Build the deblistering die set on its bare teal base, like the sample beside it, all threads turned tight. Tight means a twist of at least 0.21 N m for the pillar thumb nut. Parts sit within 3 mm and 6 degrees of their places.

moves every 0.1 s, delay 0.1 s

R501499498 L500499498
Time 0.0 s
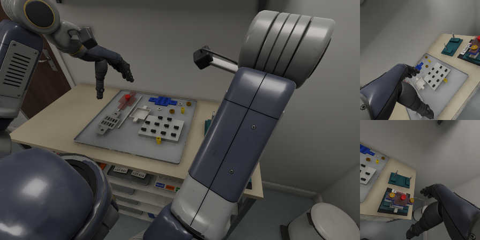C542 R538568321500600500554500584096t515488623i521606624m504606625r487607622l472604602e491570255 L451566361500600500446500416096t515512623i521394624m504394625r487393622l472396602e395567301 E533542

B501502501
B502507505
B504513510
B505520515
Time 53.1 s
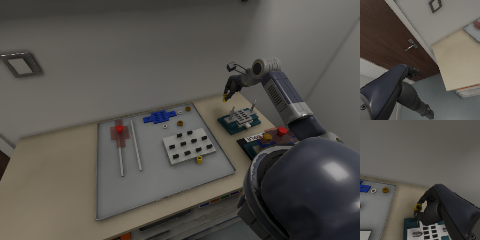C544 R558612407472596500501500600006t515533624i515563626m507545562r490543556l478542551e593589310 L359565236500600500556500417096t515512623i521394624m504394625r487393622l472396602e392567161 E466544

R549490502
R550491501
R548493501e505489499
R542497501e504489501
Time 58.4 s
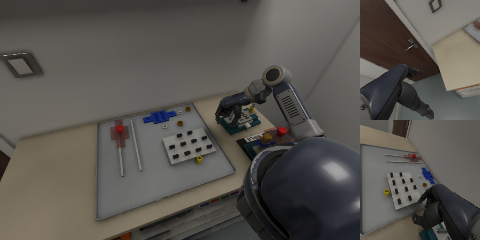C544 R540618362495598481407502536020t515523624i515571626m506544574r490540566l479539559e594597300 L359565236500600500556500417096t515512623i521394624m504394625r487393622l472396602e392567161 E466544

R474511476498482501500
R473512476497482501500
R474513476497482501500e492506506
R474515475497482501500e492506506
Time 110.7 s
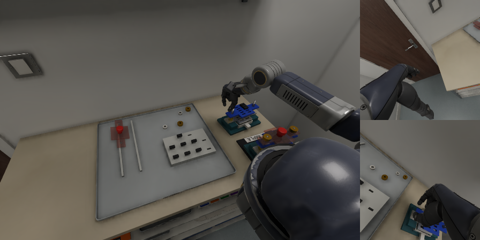C544 R545611382500600502464498593010t515529625i515565625m507543572r490541564l478540557e605566298 L359565236500600500556500417096t515512623i521394624m504394625r487393622l472396602e392567161 E466544

R458512474499502500500e495502513
R459515474r500500501e492505516
R461520475499502501500l501500501e489510519
R464524477e487515520
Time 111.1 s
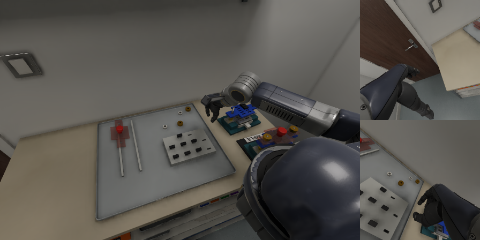C544 R526618371500600501465499594010t515529625i515565625m507543573r490541566l478540558e602568305 L359565236500600500556500417096t515512623i521394624m504394625r487393622l472396602e392567161 E466544

R471528481500501500500e488519517
R480529486l500499501e489520512
R490525493e492517506
R498519497e496511501
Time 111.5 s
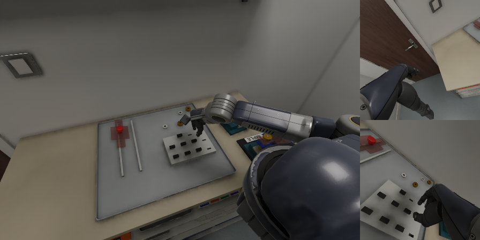C544 R515630364500600501467500594010t515529625i515565625m507543573r490540566l479539560e598576310 L359565236500600500556500417096t515512623i521394624m504394625r487393622l472396602e392567161 E466544

R501510499e499506499
hold
hold
hold
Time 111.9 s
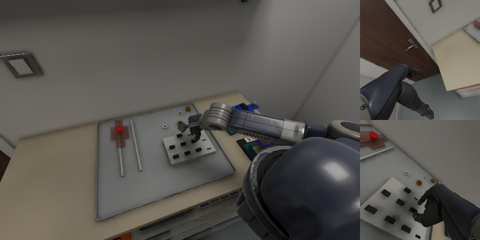C544 R515633364500600501467499594010t515529625i515565625m507543573r490540566l478539560e597577310 L359565236500600500556500417096t515512623i521394624m504394625r487393622l472396602e392567161 E466544

hold
hold
R502500500500501500500
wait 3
R500508499500499500500
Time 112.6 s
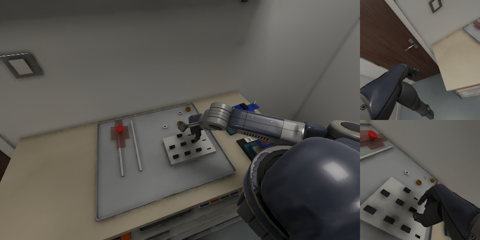C544 R515633364500600501468500595010t515529625i515565625m507543573r490540566l478539560e597577310 L359565236500600500556500417096t515512623i521394624m504394625r487393622l472396602e392567161 E466544

R500516499
R501516499499499500500
R501513499t500505500i500496500
R501507499t500506500
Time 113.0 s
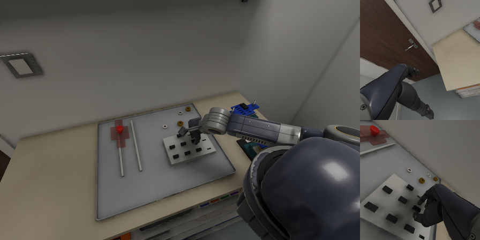C544 R515640364500600499466501594010t515529625i515564625m507543574r490540566l478539560e597581309 L359565236500600500556500417096t515512623i521394624m504394625r487393622l472396602e392567161 E466544

Ri501495500
Rt500505500i501495500
Rt500505500i501495500
Rt500505500i500495500m500500501
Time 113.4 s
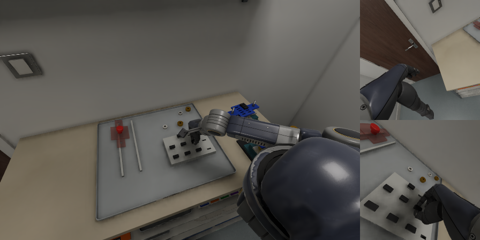C544 R515641364500600500466501594001t515535625i516559626m507543574r490540566l478539560e597582309 L359565236500600500556500417096t515512623i521394624m504394625r487393622l472396602e392567161 E466544

Rt500503499i500497499
R501494499t501507497i501493497m500500499r500500498l501500498
R501489499t501511495i502489495m500500497r500500497
R501486500l501500497
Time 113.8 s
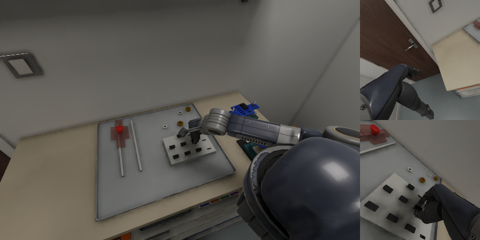C544 R515638364500600500466500594000t515536624i516558625m507543573r490540565l479539559e597580309 L359565236500600500556500417096t515512623i521394624m504394625r487393622l472396602e392567161 E466544

R500486500t501512496m500500497r500500497l501500497e502490503
R500491499i502490497m500500497r500500497e502492502
Rm500500497l501500497
Rt501511497m500500497r500500497
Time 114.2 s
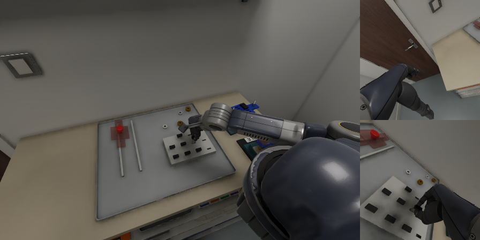C544 R515635364500600500466500594000t515537624i516558625m507543569r490540561l480539555e597578309 L359565236500600500556500417096t515512623i521394624m504394625r487393622l472396602e392567161 E466544

hold
R501498500i501489496m500500497r500500497l500500498
R502491500500499500500
R505482502
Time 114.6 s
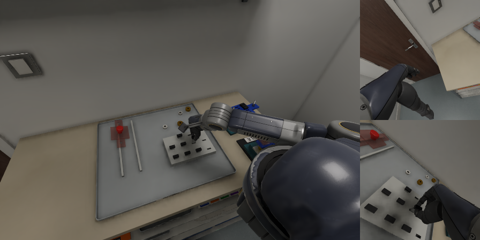C544 R515633364500600500466500594000t515537624i516558625m507543566r491540558l479539553e598577309 L359565236500600500556500417096t515512623i521394624m504394625r487393622l472396602e392567161 E466544

R513474506m500500497r499501498l500501499
R521469510500499500500
R529468515e512475485
R536469519500499500500t502511496m500501499r500502499l500501499e512478482
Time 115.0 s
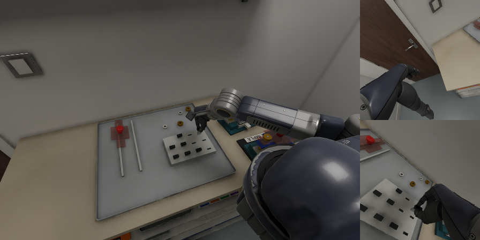C544 R523621369500600500465501594000t515537624i516558625m507544564r490541557l479540552e602568305 L359566236500600500556500417096t515512623i521394624m504394625r487393622l472396602e392567161 E466544

R540472521500498501500e512483479
R541475522e509489483 Le500499500
R542478523501499500500e506493487
R543482523501498499500e504497491
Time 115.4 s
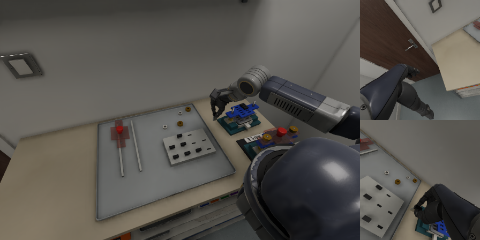C544 R543609380500600500462500593000t515537624i516558625m507545563r490542556l478541551e605562298 L359565236500600500556500417096t515512623i521394624m504394625r487393622l472396602e392567161 E466544

R545484524500498500500e503499494
R545487524500498500500e500501500
R545491524e499503503
R545496524500498500500e497507507
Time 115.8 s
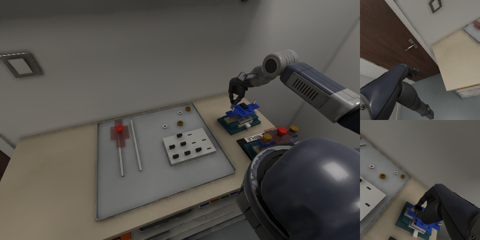C544 R560604389500600500460500592000t515537624i516558625m507545563r490542556l478541551e606562297 L359565236500600500556500417096t515512623i521394624m504394625r487393622l472396602e392567161 E466544

R545503524e496508509
R543511522501499499500
R534521517501499499500
R522528511
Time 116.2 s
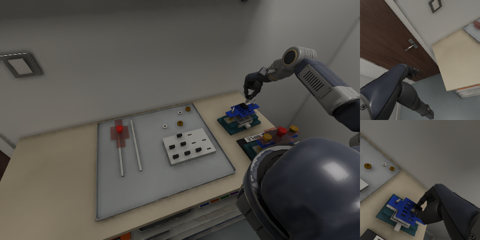C544 R578609399499600500458500591000t515537624i516558625m507545563r490542556l478541551e604567301 L359565236500600500556500417096t515512623i521394624m504394625r487393622l472396602e392567161 E466544

R511526505
R504519501500499499500
R500509499
hold
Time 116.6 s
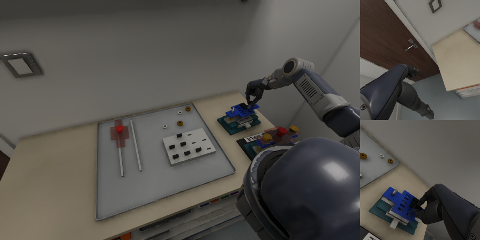C544 R581618400500600499457500590000t515537624i516558625m507545563r490542556l478541551e602573302 L359565236500600500556500417096t515512623i521394624m504394625r487393622l472396602e392567161 E466544

hold
R501499499
hold
R501500499501501501500
hold
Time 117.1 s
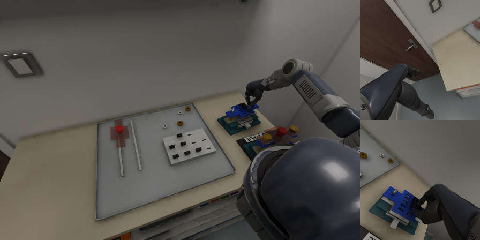C544 R581618401500600500458500591000t515537624i516558625m507545563r490542556l478541551e603573301 L359565236500600500556500417096t515512623i521394624m504394625r487393622l472396602e392567161 E466544

R501499498501501501500
R500499498501501501500e502497496
R500500498501501500500e502497496
R500500499502501500500
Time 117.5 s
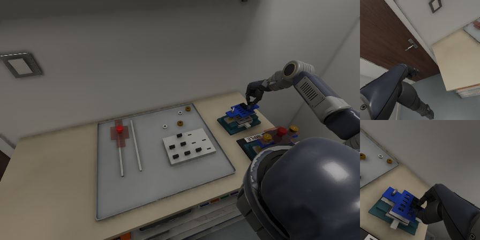C544 R581618400499600502459498591000t515537624i516558625m507545563r490542556l478541551e603573300 L359565236500600500556500417096t515512623i521394624m504394625r487393622l472396602e392567161 E466544

R500500499501502501500
R501500498501502501500
R501501498
R501502499
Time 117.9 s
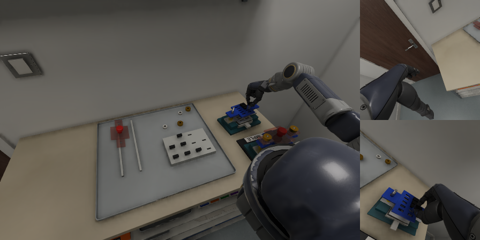C544 R581618400498600503461496592000t515537624i516558625m507545563r490542556l478541551e604574299 L359565236500600500556500417096t515512623i521394624m504394625r487393622l472396602e392567161 E466544

R500503499
R500504499
R500504499
R500504499
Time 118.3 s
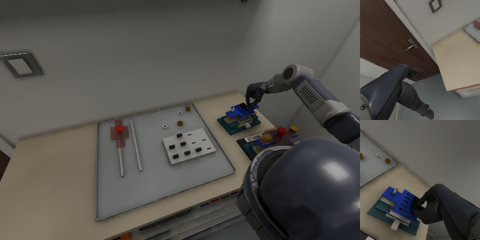C544 R581620400498600503461496592000t515537624i516558625m507545563r490542556l478541551e603575299 L359565236500600500556500417096t515512623i521394624m504394625r487393622l472396602e392567161 E466544

R500505499
R501505499
R500504499
R500503499
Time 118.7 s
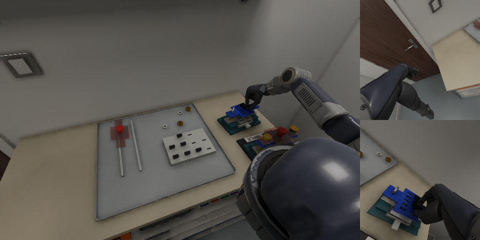C544 R581623400498600503461496592000t515537624i516558625m507545563r490542556l478541551e603576299 L359565236500600500556500417096t515512623i521394624m504394625r487393622l472396602e392567161 E466544

R500502499t502510497i502488496l500501500
hold
hold
hold
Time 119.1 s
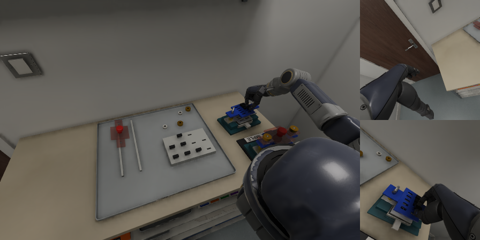C544 R581623400498600503461496592000t515537624i516558625m507545563r490542556l478542551e603576299 L359565236500600500556500417096t515512623i521394624m504394625r487393622l472396602e392567161 E466544

hold
R500499498
hold
hold
hold
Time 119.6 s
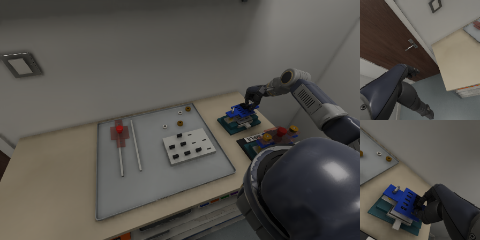C544 R581623400498600503461496592000t515536624i516558625m507545563r490542556l478542551e603576299 L359565236500600500556500417096t515512623i521394624m504394625r487393622l472396602e392567161 E466544

Rt501505498i501494498
Rt500501500i500499500
Rt500498500i500502500
R500498499t500499500i500501500
R500491499t500499500i500502500
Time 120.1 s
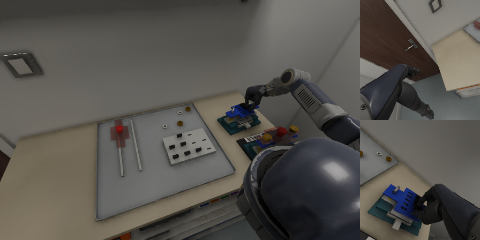C544 R581623400498600503461496592002t515535624i516559625m507545563r490542556l478542551e603576299 L359565236500600500556500417096t515512623i521394624m504394625r487393622l472396602e392567161 E466544

R498482497t500498500i499503500
R489476490t500495500i499505500m500498503r500498503l500499501e505487493
R479474483500501500500m500499507r500498506l501498505e507483489
R470478475t500496500m500499507r500498506l500498504e508486484
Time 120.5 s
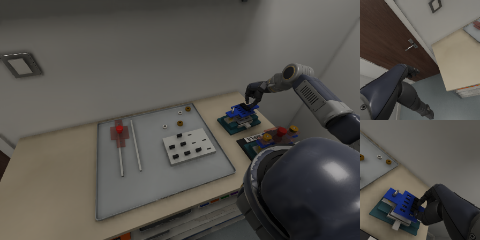C544 R577616397498600503461496592007t515532624i515563625m507543565r490541557l478541552e605571296 L359565236500600500556500417096t515512623i521394624m504394625r487393622l472396602e392567161 E466544

R463485470500501500500m499500503r500500503l501498504e507487485
R460492468499502500500m499500502r500500502l500499504e506488486
R459497467m499500502r500500502e504491489
R459501467499501500500m500500502e502494493
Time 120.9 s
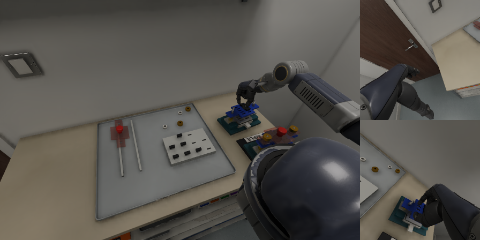C544 R559610383499600503464497593010t515529624i515565625m506543570r490540563l478539558e608566290 L359565236500600500556500417096t515512623i521394624m504394625r487393622l472396602e392567161 E466544

R459504467499501500500m500500502r500500502l501500502e502495495
R459507467m500500502r500500502e500497500
R460509468499501500500m500500502e499498505
R461512469e497503509
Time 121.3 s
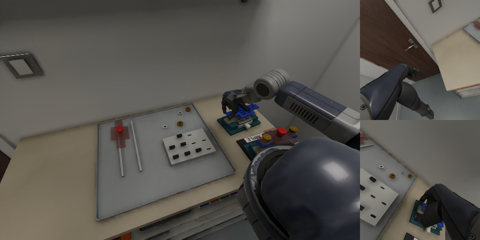C544 R543612371499600502465498593010t515529624i515565625m506543572r490540565l479539560e608565290 L359565236500600500556500417096t515512623i521394624m504394625r487393622l472396602e392567161 E466544

R461515469499501500500m500501502e495508514
R462519470499502501500e493511518
R465524472
R472527477499501500500
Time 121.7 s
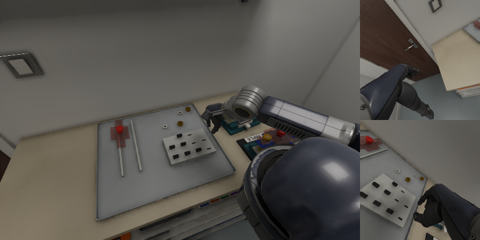C544 R524621357499600501467498594010t515529624i515565625m506543574r490540566l479539560e605570297 L359565236500600500556500417096t515512623i521394624m504394625r487393622l472396602e392567161 E466544

R480530483
R490526491
R498519496
R501510499
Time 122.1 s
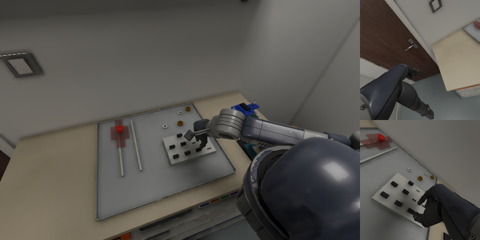C544 R519632352500600500467499594010t515529624i515565625m506543574r490540566l479539560e602579300 L359565236500600500556500417096t515512623i521394624m504394625r487393622l472396602e392567161 E466544

hold
hold
hold
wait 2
R502500500
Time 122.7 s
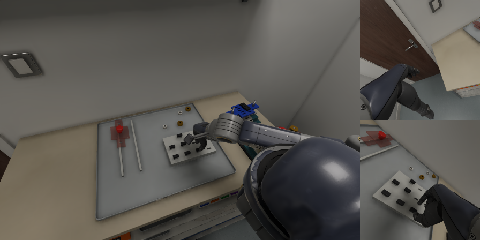C544 R519633352500600500467499594010t515529624i515565625m506543574r490540566l479539560e602579300 L359565236500600500556500417096t515512623i521394624m504394625r487393622l472396602e392567161 E466544

hold
hold
hold
R501507499500499500500e499500500
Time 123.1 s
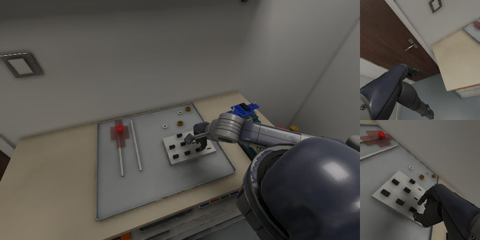C544 R519633352500600500467499594010t515529624i515565625m506543574r490540566l479539560e602579299 L359565236500600500556500417096t515512623i521394624m504394625r487393622l472396602e392567161 E466544

R501515499e499503499
R500516499500499500500e498507499
R500513499500499499500t500504500i500496500
R501507499500499500500t500505500i500495500
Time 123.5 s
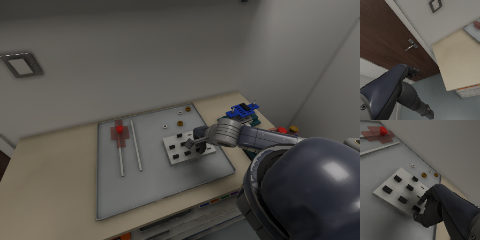C544 R519640352500600500465500594008t515530624i515563626m506543574r490540566l479539560e602582299 L359565236500600500556500417096t515512623i521394624m504394625r487393622l472396602e392567161 E466544

Ri500495500
Rt500504500i501494500
Rt500504500i501494500
Rt500504500i501494500
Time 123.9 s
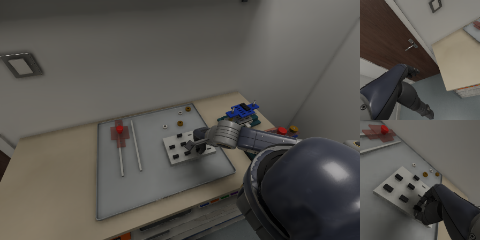C544 R519640352500600500465500594002t515534625i516558626m506544574r490540566l479539560e602582298 L359565236500600500556500417096t515512623i521394624m504394625r487393622l472396602e392567161 E466544

Rt500502499i500497499
R500495499t501506498i501493497m500500498r500500499l500501499
R500489499t501510496i502489495m500500497r500500497l500500497
R501486499t501512496i502489496l501500497
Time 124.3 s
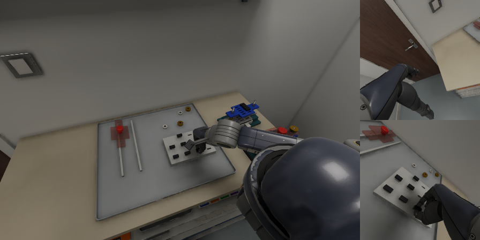C544 R519638352500600500465500594000t515535624i516557625m506544573r490540565l479539559e602581299 L359565236500600500556500417096t515512623i521394624m504394625r487393622l472396602e392567161 E466544

R501486499i502489496m500500497r500500497l501500497
R501491500m500500497r500500497l501501497
Rm500500497
Rm500500497r500500497l500500498
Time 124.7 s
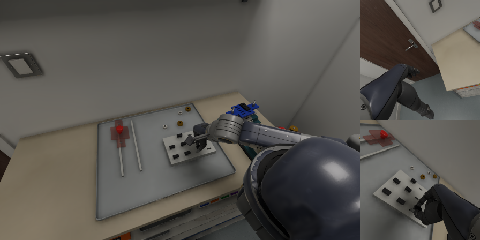C544 R519634352500600500465500594000t515535624i516556625m506544569r491540560l480540555e603579299 L359565236500600500556500417096t515512623i521394624m504394625r487393622l472396602e392567161 E466544

Rt502511497m500500497r500500497l500500498
R501498499
R504491501m500500497r499501498l500501498
R509483505500499500500
R519479513
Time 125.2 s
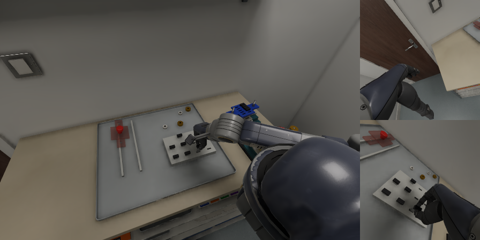C544 R521631353500600500465500594000t515535624i516556625m506544565r490541557l479540552e604576299 L359565236500600500556500417096t515512623i521394624m504394625r487393622l472396602e393567161 E466544

R529478521500499500500m500501498r500501499l500501499
R537479526500499500500e510474482
R542480529500498500500e508474483
R544483531m500500499r500501499l500501499e507483484
